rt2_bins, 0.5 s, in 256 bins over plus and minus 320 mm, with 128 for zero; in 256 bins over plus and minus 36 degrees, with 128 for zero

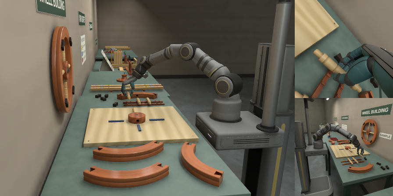R 499 -393 71, 0 -1 -100, 100 1 0, 14, tips 13 24 105, 18 50 106, 3 51 105. Base. Camera 600 1163 463, -13 -96 -26, -99 13 1

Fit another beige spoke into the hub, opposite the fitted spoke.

0 132 183 129 129 128 126 254 128 128 128 128 128 128 128 128 128 128 128 128
